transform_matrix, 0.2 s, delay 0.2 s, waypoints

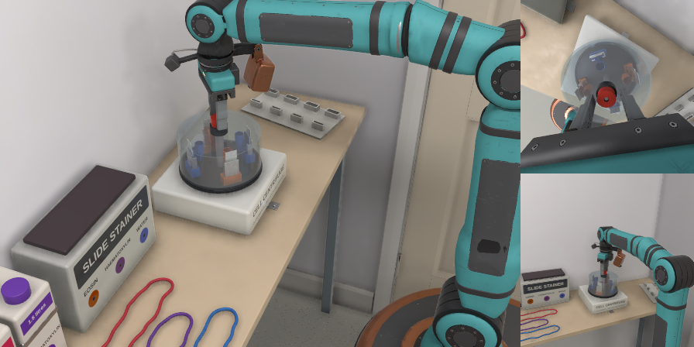R 629 -129 203, 0 0 -100, 47 -88 0, 45. Camera 343 1014 943, 14 -79 -60, -99 -17 0
matrix: 0.880 0.474 -0.002 0.629 0.474 -0.880 -0.003 -0.129 -0.003 0.001 -1.000 0.203; gripper: 0.045

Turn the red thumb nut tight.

matrix: 0.880 0.475 -0.002 0.614 0.475 -0.880 -0.004 -0.125 -0.004 0.002 -1.000 0.259
